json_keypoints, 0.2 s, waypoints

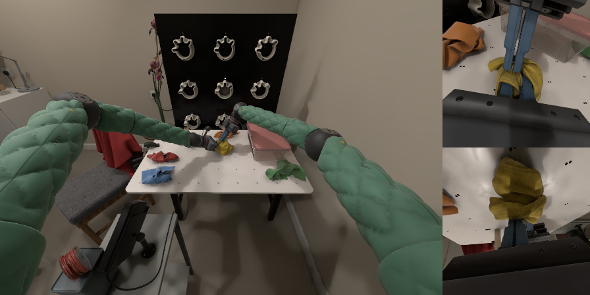R 984 27 80, -26 51 -82, -89 -46 0, 3. L 972 23 44, 41 -81 -42, -89 -45 0, 13. Base. Head 2 36. Camera 155 4 635, 80 3 -60, 4 -100 0
{"right": {"points": [1015.3, -34.0, 178.0, 993.7, 32.6, 79.9, 973.4, 22.2, 80.0]}, "left": {"points": [923.0, 119.5, 94.8, 957.8, 15.2, 44.0, 986.9, 30.0, 43.9]}, "base": [0.0, 0.0, 0.000], "head": [0.035, 0.630]}

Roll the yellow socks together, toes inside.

{"right": {"points": [1015.9, -34.0, 176.1, 993.1, 31.9, 78.0, 975.3, 22.7, 78.0]}, "left": {"points": [923.4, 119.2, 93.3, 958.2, 14.9, 42.5, 987.3, 29.7, 42.5]}, "head": [0.034, 0.628]}
